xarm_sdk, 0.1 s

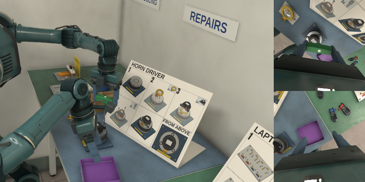R 407 -333 147, 33 -10 -94, -15 -99 5, 85. L 470 -71 177, 0 0 -100, 76 -65 1, 75. Base. Camera 293 -1089 707, 25 87 -42, 97 -24 9
right.set_servo_cartesian([406.8, -332.6, 146.6, 176.8, -19.6, -7.7])
right.set_gripper_position(657)
left.set_servo_cartesian([469.7, -70.7, 176.5, 179.7, 0.0, 49.1])
left.set_gripper_position(583)
base.move(0.0, 0.0, 0.0)

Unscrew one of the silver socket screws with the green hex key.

right.set_servo_cartesian([407.4, -332.8, 145.9, 176.8, -19.6, -7.7])
left.set_servo_cartesian([469.8, -70.7, 171.5, 180.1, 0.3, 76.7])
left.set_gripper_position(507)
base.move(-0.1, -0.1, 0.0)
